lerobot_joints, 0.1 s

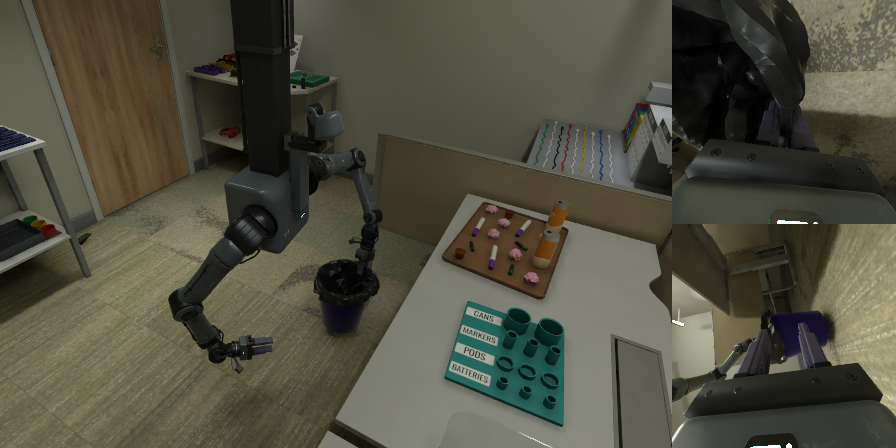R joints -39 24 -48 60 35 66 -71, 32 -145 231, 78 62 -10, -8 -6 -100, 41. L joints 52 78 -109 103 -31 1 82, 254 387 290, -1 -34 -94, 42 85 -31, 17. Torso joints 13. Base. Camera 638 -1091 1581, -28 78 -56, 93 36 4
{"right_j1.pos": -38.6, "right_j2.pos": 23.8, "right_j3.pos": -48.5, "right_j4.pos": 60.1, "right_j5.pos": 34.8, "right_j6.pos": 65.8, "right_j7.pos": -71.4, "right_grip.pos": 43, "left_j1.pos": 52.1, "left_j2.pos": 78.3, "left_j3.pos": -108.6, "left_j4.pos": 103.4, "left_j5.pos": -30.8, "left_j6.pos": 1.1, "left_j7.pos": 81.6, "left_grip.pos": 18, "t1.pos": 13.0, "forward.pos": 0.0, "left.pos": 0.0, "turn_left.pos": 0.0}

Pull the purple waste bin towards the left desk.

{"right_j1.pos": -38.5, "right_j2.pos": 23.8, "right_j3.pos": -48.5, "right_j4.pos": 60.2, "right_j5.pos": 34.8, "right_j6.pos": 65.7, "right_j7.pos": -71.4, "right_grip.pos": 43, "left_j1.pos": 52.3, "left_j2.pos": 78.3, "left_j3.pos": -108.5, "left_j4.pos": 103.0, "left_j5.pos": -31.1, "left_j6.pos": 2.1, "left_j7.pos": 81.6, "left_grip.pos": 12, "t1.pos": 13.1, "forward.pos": 8.1, "left.pos": -0.9, "turn_left.pos": 0.2}
